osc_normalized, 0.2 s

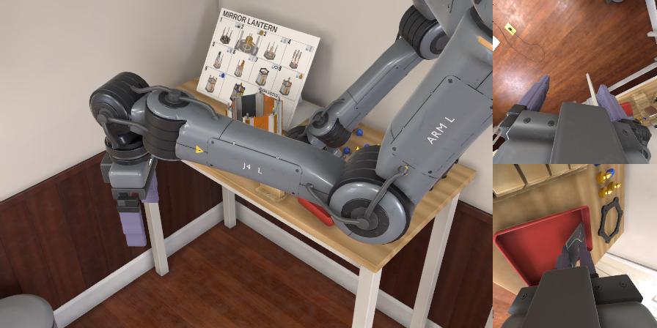R 118 -396 73, -51 -39 -76, -61 -46 65, 20. L 496 63 344, 0 0 -100, 0 -100 0, 94. Base. Camera 282 712 917, 6 -81 -58, -100 -5 -3

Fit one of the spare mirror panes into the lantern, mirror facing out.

[0.080, 0.057, -0.155, 0.000, 0.000, 0.000, 0.58, 0.000, 0.000, 0.000, 0.000, 0.000, 0.000, -1.00, 0.000, 0.000, 0.000]
